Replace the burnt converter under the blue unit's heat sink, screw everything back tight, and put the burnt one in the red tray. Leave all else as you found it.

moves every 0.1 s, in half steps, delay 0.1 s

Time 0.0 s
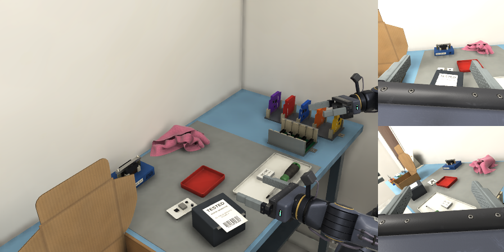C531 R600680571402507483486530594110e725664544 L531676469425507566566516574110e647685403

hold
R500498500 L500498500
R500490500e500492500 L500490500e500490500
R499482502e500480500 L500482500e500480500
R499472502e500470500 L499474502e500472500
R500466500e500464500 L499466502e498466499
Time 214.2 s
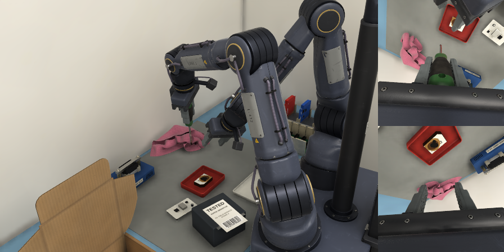C531 R510690545458578546412476459050e582582521 L492670550506597525462526411031e530586474

R506468494529474503500
R506468494529474503500e526496487
R507466492530474504500
R507466492530474504500
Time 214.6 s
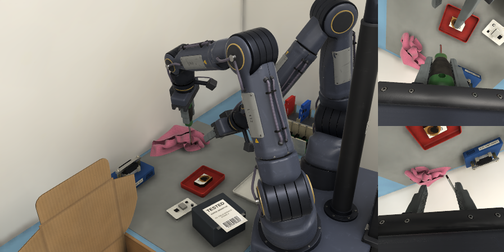C531 R511684544446567552422486439050e589581518 L492670550506597525461526411031e530586474

R507466492529474503500
R507466492529474503500
R507466492529474503500
R506468490529474503500
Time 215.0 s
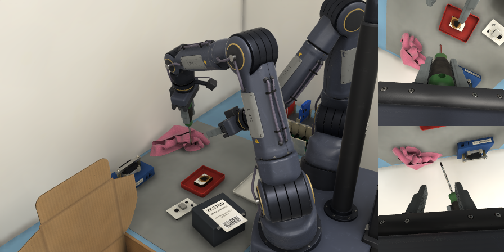C531 R512677542435554553437499423050e595581517 L492670550506597525461526411031e530586474

R506468490529474505500
R503468490529474505500
R499470495529476503500
R482478503527476502500
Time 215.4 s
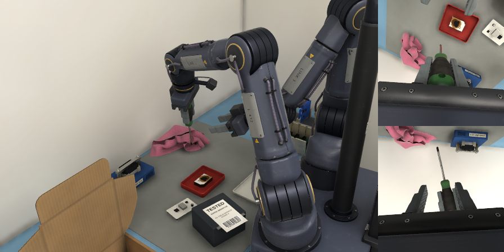C531 R512670541424541550452516414050e599580519 L492670550506597525461526411031e530586474

R467488513524480502500
R459504520515488502500
R461512519e449510485
R477508512e469506489
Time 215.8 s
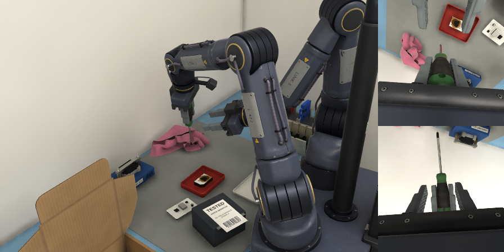C531 R504670545418535546461525412050e590581517 L492670550506597525461526411031e530586474

R494502503e490502497
Re497500501
R503498499500498500500
hold
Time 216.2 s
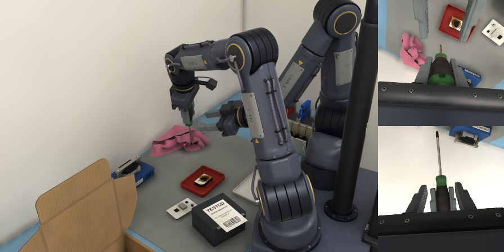C531 R503671545418535546461525411050e589582517 L492670550506597525461526411031e530586474

hold
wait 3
R504498498
hold
hold
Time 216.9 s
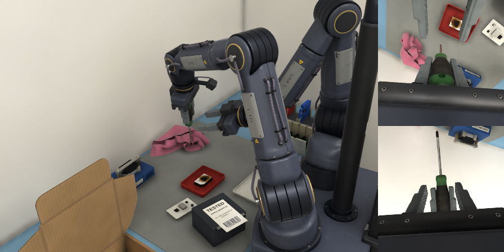C531 R503670545418535545462525411050e589581518 L492670550506597525461526411031e530586474

hold
B496500500
B483500500
B468500500
B460500500
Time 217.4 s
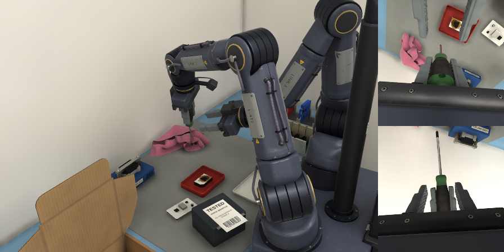C531 R506671543418535545462525411050e595581514 L495670548507597525462525411031e536586470

B462500500
B475500500
hold
hold
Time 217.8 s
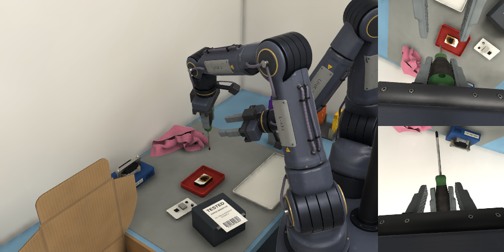C531 R519670534418534545461525411050e604581508 L508669539506597526461526411031e545586464

hold
hold
hold
hold
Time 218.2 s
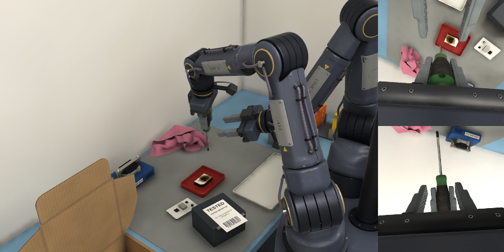C531 R517670536418535545462525411050e604581508 L507670540506597525461526411031e545586464

hold
hold
R486504508
R469510517
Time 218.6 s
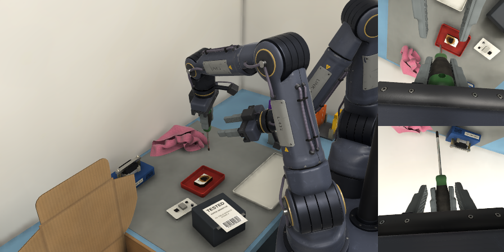C531 R517671536418535545462525411050e602582508 L507670540506597525461526411031e545586464

R457514524
R454516524
R463514520
R472510516
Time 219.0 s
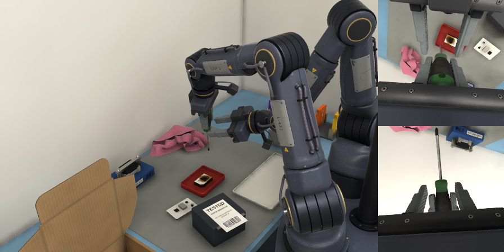C531 R508674541418535545461525411050e591584509 L507670540506597525461526411031e545586464

R487504506
hold
R501498498
R501498498500500500460
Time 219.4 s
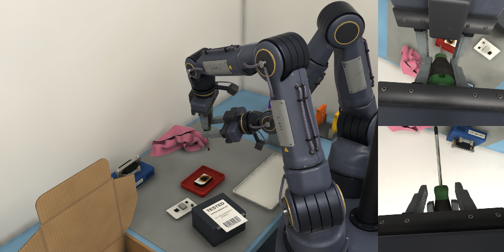C531 R505675542418535545462525411050e589585509 L507670540506597525461526411031e545586464

R501498498500500500460
R501498498500500500460
hold
R503498499500500500460
R503498499500500500471
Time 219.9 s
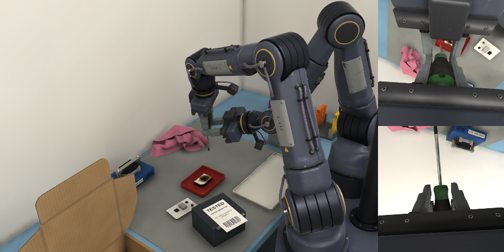C531 R505675542418535545462525411026e589585509 L507670540506597525461526411031e545586464

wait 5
L503498499500500500521
hold
hold
hold
hold
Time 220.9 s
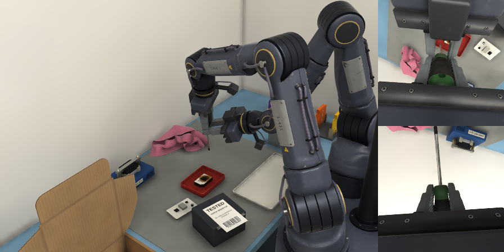C531 R505675542418535545462525411025e589585509 L507670540506597525461526411044e545586464

hold
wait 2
L500488496
L499468490
R505502499497502501500 L498442480
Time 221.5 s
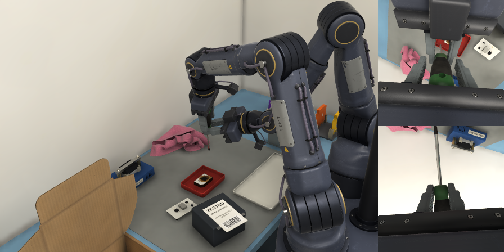C531 R505675542418535545462525411025e589585509 L507668540506597525461526411052e545586463

R514506499491508499500 L496418470
R522510501485514498500 L492420449
R529514503479518500500 L486438423
R533518503475522499500 L482464402
